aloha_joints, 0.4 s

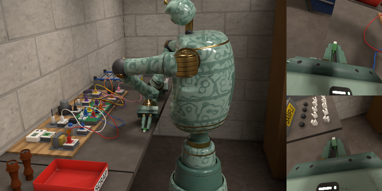R joints 86 64 -134 127 96 -141 47, 263 -471 15, -4 -82 -57, -100 5 0, 18. L joints 93 -9 -134 108 141 -123 69, 261 149 15, 1 82 -57, 100 -1 0, 16. Torso joints 361. Base. Camera -35 1532 641, 20 -93 -31, -98 -20 -4
[1.624, -0.161, -2.336, 1.878, 2.462, -2.140, 1.196, 0.14, 1.509, 1.122, -2.332, 2.223, 1.677, -2.463, 0.821, 0.17, 0.361, 0.000, 0.000, 0.000]

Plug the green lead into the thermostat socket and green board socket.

[1.635, -0.156, -2.331, 1.886, 2.455, -2.137, 1.197, 0.00, 1.520, 1.120, -2.321, 2.220, 1.692, -2.458, 0.799, 0.00, 0.361, 0.000, 0.000, 0.000]
